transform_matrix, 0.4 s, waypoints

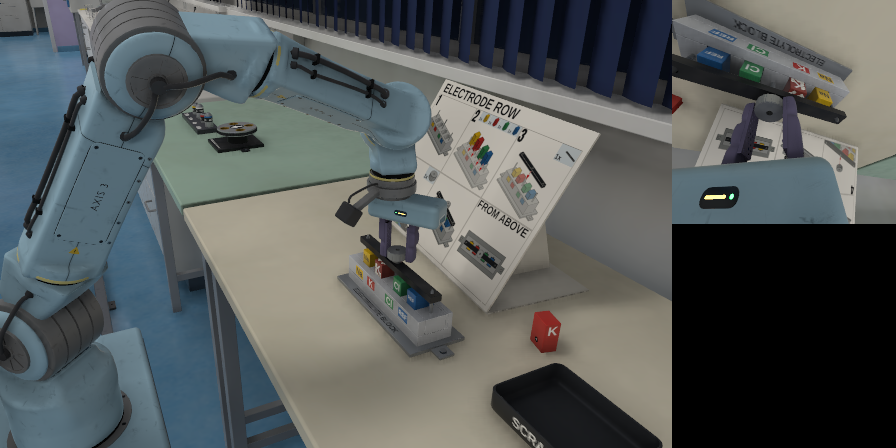R 533 -91 99, 0 0 -100, -57 82 0, 29. Base. Camera 153 -728 484, 38 82 -43, 91 -42 -1
matrix: -0.820 -0.572 0.000 0.533 -0.572 0.820 -0.002 -0.091 0.002 -0.002 -1.000 0.099; gripper: 0.029
base: 0.000 0.000 0.000

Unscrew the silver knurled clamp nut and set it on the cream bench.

matrix: -0.120 -0.993 -0.009 0.526 -0.993 0.120 0.000 -0.103 0.001 0.009 -1.000 0.099; gripper: 0.000
